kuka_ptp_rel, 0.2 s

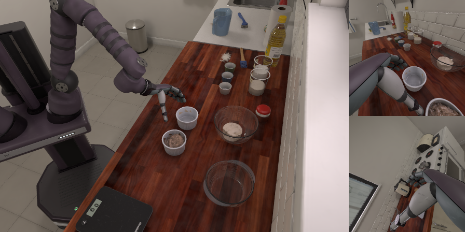R joints 3 -30 23 132 79 12 7, 435 -24 392, 39 92 -5, 90 -40 -18, 114, tips 15 -24 137, 21 109 141, 4 109 141, -13 110 136, -28 111 118. L joints 72 -4 35 117 102 -46 -33, 389 592 110, 44 29 -85, 54 -84 0, 114, tips 15 25 137, 21 -110 140, 4 -109 140, -13 -110 136, -28 -111 118. Torso joints 512. Camera 1065 332 837, -64 24 -73, 40 91 -5

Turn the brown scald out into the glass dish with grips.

L: PTP_REL {A1 -4.46, A2 3.03, A3 4.71, A4 -0.39, A5 -1.15, A6 -9.66, A7 7.74}
L: SET_little({little_x -0.1, little_y 1.5, little_z 0.4})
